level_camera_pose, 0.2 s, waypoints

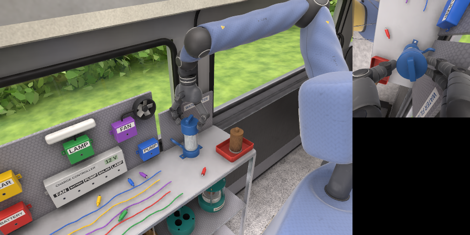R 19 517 763, 0 100 0, -80 0 60, 68, tips 0 -46 174, 15 45 175, -15 44 175. Camera 676, -4 54 84, 100 7 0
R505629441500600500420500560068t500500500i500500500m500500500

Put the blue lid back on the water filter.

R505630441500600500420500560073t500497502i500503503m500503504
